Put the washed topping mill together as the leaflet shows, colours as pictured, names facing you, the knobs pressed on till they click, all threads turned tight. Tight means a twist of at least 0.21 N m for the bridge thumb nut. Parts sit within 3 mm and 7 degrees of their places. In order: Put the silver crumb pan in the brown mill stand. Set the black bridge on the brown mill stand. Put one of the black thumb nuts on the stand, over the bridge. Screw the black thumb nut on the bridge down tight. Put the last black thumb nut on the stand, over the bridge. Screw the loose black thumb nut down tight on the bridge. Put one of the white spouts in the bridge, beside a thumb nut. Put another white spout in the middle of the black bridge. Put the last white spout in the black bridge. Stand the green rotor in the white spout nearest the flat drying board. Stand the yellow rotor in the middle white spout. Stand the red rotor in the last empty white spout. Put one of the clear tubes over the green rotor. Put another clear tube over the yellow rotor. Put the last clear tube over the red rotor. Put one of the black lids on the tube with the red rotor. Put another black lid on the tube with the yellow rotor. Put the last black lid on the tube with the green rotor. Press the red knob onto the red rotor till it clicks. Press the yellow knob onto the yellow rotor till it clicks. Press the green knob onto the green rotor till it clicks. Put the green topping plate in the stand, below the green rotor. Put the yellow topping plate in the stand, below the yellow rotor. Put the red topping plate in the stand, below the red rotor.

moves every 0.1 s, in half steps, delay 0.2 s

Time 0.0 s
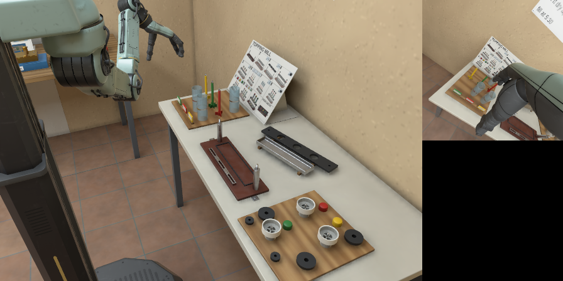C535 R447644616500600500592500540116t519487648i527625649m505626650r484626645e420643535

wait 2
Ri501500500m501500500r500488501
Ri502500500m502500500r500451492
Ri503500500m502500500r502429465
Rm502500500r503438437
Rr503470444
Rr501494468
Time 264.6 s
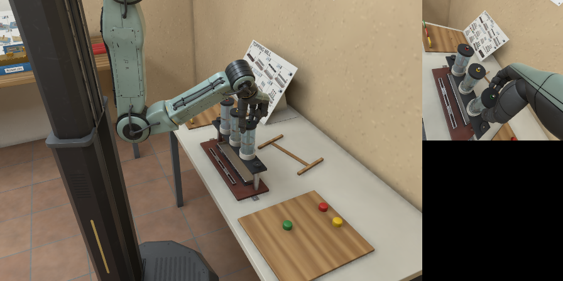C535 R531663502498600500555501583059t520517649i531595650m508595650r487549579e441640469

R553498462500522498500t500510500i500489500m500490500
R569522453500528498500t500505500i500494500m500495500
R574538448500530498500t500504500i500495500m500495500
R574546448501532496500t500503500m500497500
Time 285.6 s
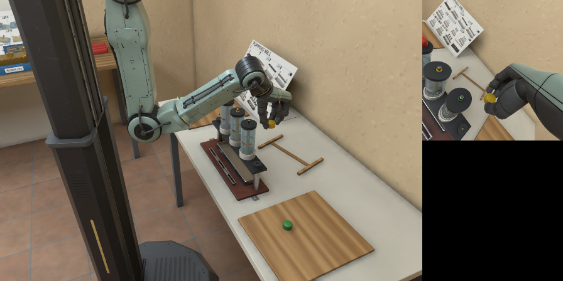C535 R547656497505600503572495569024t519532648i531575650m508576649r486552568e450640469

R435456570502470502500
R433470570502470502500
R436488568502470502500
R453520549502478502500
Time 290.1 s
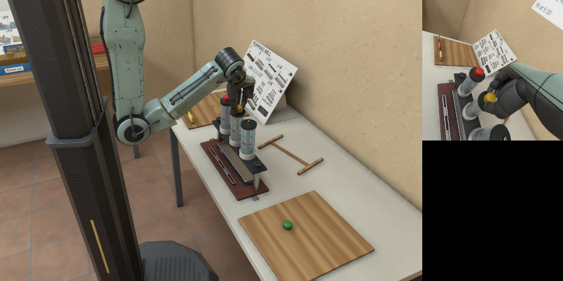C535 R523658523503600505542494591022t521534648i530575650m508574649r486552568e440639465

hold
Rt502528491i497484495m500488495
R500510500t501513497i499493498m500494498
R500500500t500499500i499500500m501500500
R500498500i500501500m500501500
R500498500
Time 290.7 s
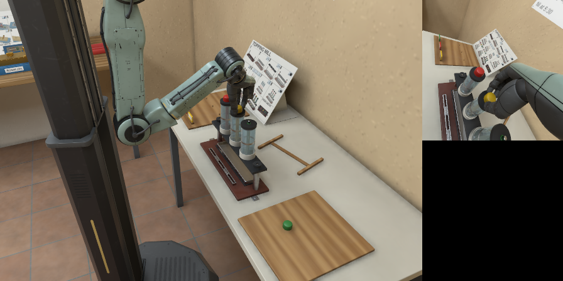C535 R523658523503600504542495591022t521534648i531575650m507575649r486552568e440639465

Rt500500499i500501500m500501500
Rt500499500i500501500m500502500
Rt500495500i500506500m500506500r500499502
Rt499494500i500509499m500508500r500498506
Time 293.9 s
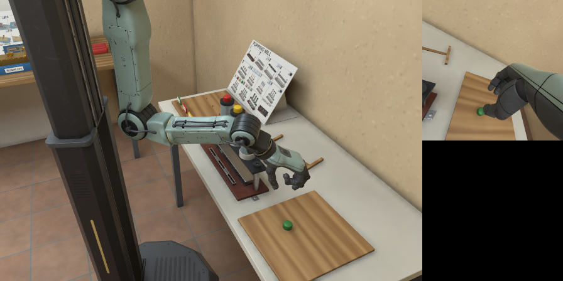C535 R555687446504600501600496505038t520528649i531585650m508585649r487549579e444640473

R505580483
R501564492
R500544498498502500500
R500524500
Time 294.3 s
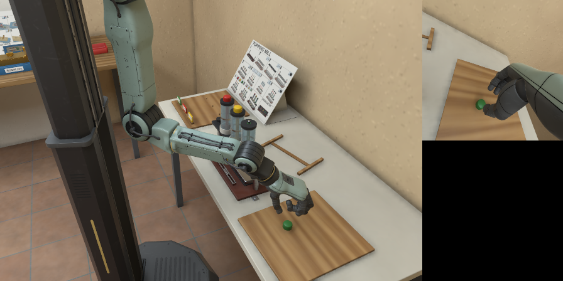C535 R558705439505600501600495495038t520528649i531585650m508585649r487549579e448640472

R498510502
hold
hold
hold
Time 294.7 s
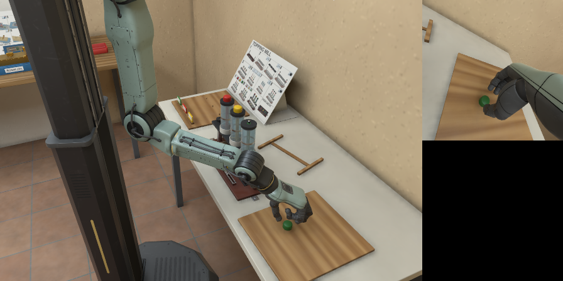C535 R558712439505600500600495494038t520528649i531585650m508585649r487549579e448640471

hold
hold
R504518501
R506534501t500502500i500497500m500499501
R504536501t500506500i500494500m500496501
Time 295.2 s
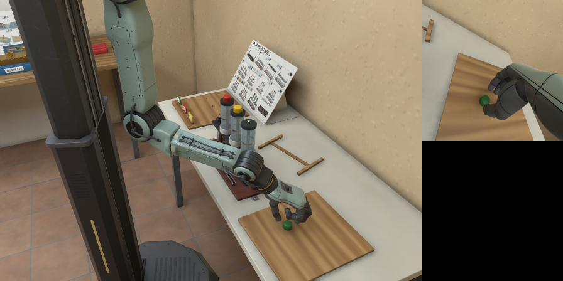C535 R558712439505600500600495494038t520528649i531585650m508585649r487549579e448640471

R500530500
R500518500t500505500i500494500m500494500
Rt500505500i500494500m500494500
Ri500494500m500494500
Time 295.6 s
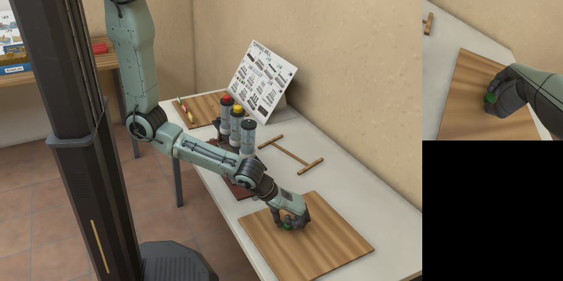C535 R559719439505600500600495494030t520532649i531580650m508582650r487549579e450640470

Rt500500499i499499499m500494499
Rt500505499i499497499m500498499
Rt500510497i499495498m500497498r500500498
R498500500t501516496i499493498m499496497r500500496
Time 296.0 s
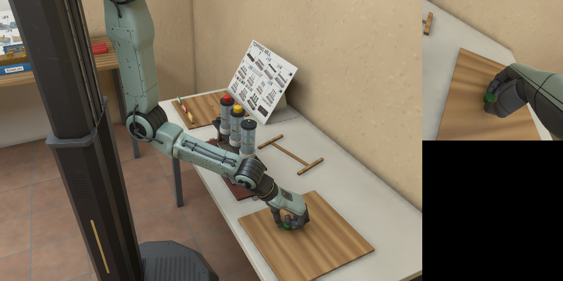C535 R559719439505600500600495494026t520532649i531577650m508576650r487549579e451640470

R498484500i499493498m499495498
R500460502r500500496
R497438508500496500500r500500497
R493426515500492500500i499492498r500500497
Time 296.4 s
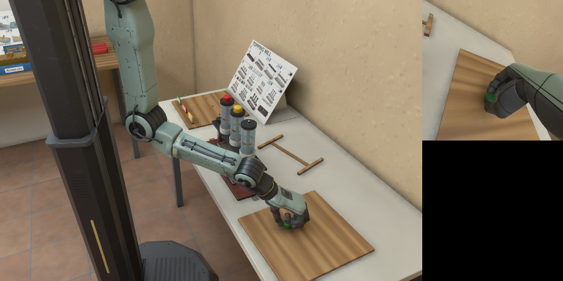C535 R559717439505600500600495494023t520534648i531576650m508576650r487549576e450640470

R487418528500486500500r500501497
R483414540500480500500
R477418551502476500500t501513497m500494498r500501497
R474422557502472500500
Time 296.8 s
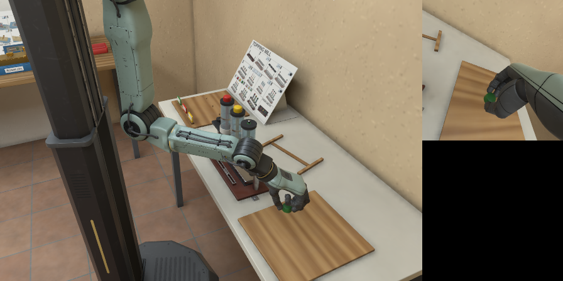C535 R558702442505600500600495500023t520534648i531576650m508576650r487549572e446640472

R471426562502470502500r500501497
R471428566502468502500
R470434570502466502500
R470436572502464502500
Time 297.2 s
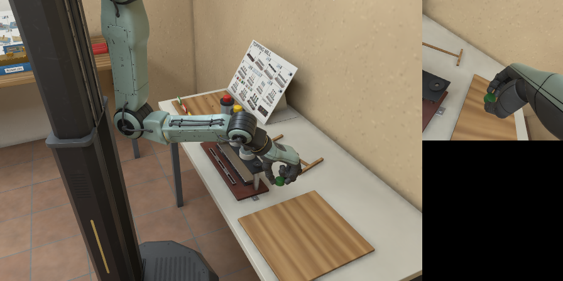C535 R551683456505600500597495523023t520534649i531576650m508576650r487550569e441639474

R467436574502464500500
R468436572502464500500r500501499
R468438572502464502500
R470438572502464502500
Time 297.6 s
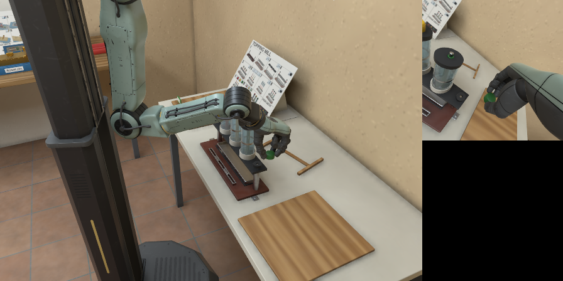C535 R544669472505600501588495547023t520534649i531576650m508576650r487551568e438639473

R469436574502466502500
R469436574502466502500
R468442572504464503500
R470454568504466501500
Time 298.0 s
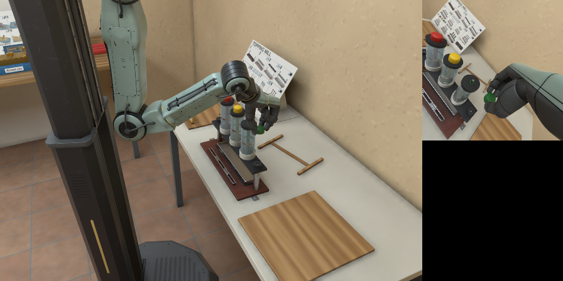C535 R537655488504600502573496568023t520534649i531576650m508576650r487552567e440639471

R477486551502474500500
R486518534502482502500
R493532517
R497528506
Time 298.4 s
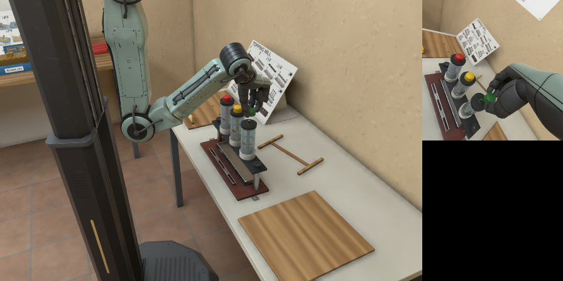C535 R532648500504600503557495582023t520534649i531576650m508576650r487552567e445640469

R500516500
R500506500
hold
hold
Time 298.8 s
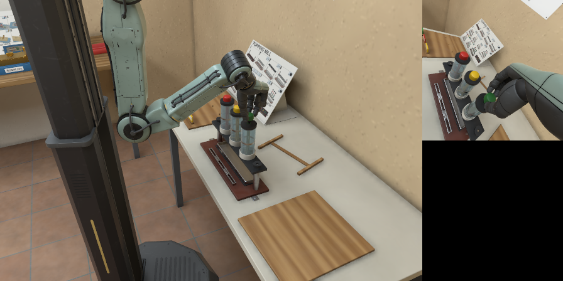C535 R531653502503600504555495583023t520534649i531576650m508576650r487552567e442640469

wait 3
R500502500
R500504498
R500506498
R500508498
R500510500
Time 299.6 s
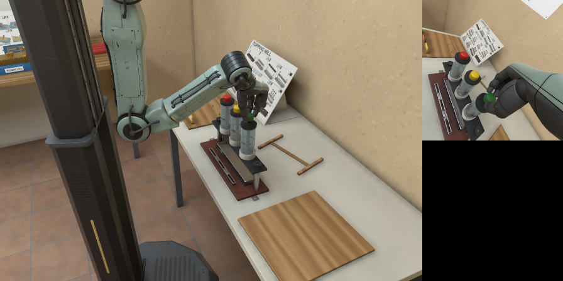C535 R531654502503600504555495583023t520534649i531576650m508576650r487552567e442640469

R500510500
R500508500
R500508500
R500508500
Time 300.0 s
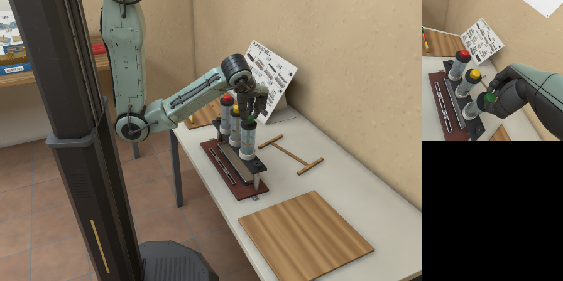C535 R531656502503600504555495583023t520534649i531576650m508576650r487552567e441639469

R500510500
R500508500
R500500500
hold
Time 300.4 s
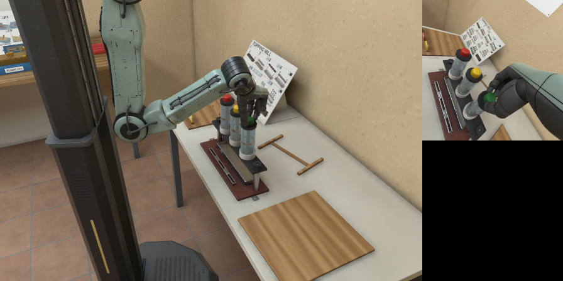C535 R531658502503600504555495583023t520534649i531576650m508576650r487552567e440639469

hold
hold
hold
hold
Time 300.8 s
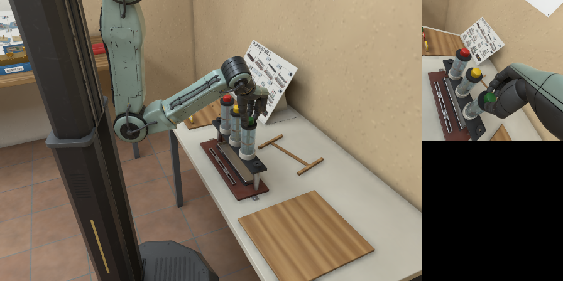C535 R531657502503600504555495583023t520534649i531576650m508576650r487552567e440639469

Rt500514497
Rt501524493i498487496m500490496r500500501
Rt503533488i497483494m500486494
R500504500
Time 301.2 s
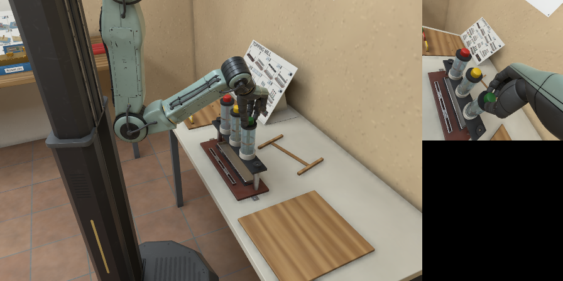C535 R531657502503600504555495583023t519534649i531576650m508576650r487552567e440639469

R500506500t504533488i497482494m499485493
R500508500
R500512500r500500499
R500514500
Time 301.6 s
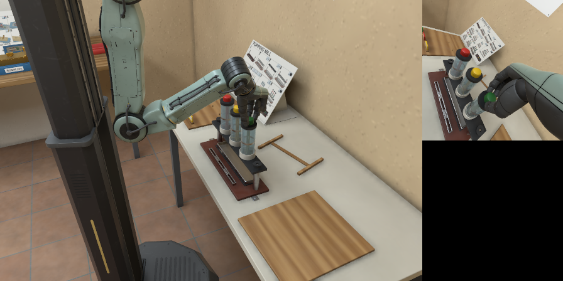C535 R531658502503600504555495583022t519535648i531575650m508576649r487552568e440639469

R500514500
R500516500
R500518500
hold
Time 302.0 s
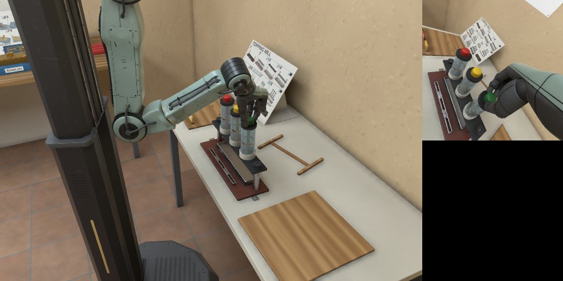C535 R531658502503600504555494583021t519535648i531575650m508576649r487552567e440639469

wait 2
R500512500
R500508500
R500504500
R500500500
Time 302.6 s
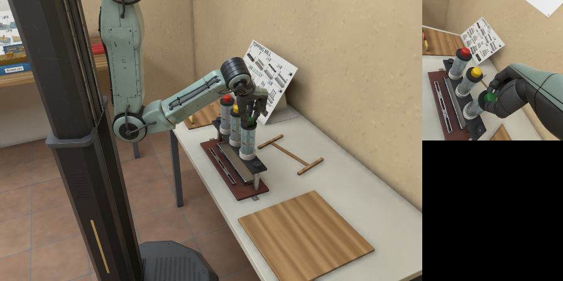C535 R531658502503600504555495583021t519535648i531575650m507576649r487552567e440639469

R500502500
R500508500
R500512500
R500514500
